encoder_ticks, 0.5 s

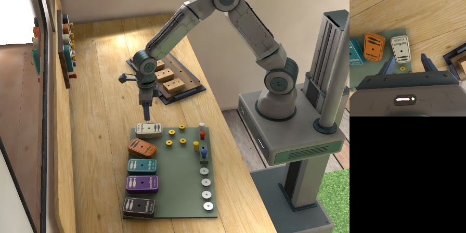R joints 33 34 36 101 -25 52 -150, 577 -61 104, 0 -1 -100, -29 -96 1, 72. Torso joints 488. Base. Camera 767 1180 1174, -17 -73 -66, -97 24 -1
2426,2435,2457,3200,1763,2645,342,72,488,0,0,2048

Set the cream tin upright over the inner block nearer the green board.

2398,2454,2461,3203,1742,2632,337,72,488,0,0,2048
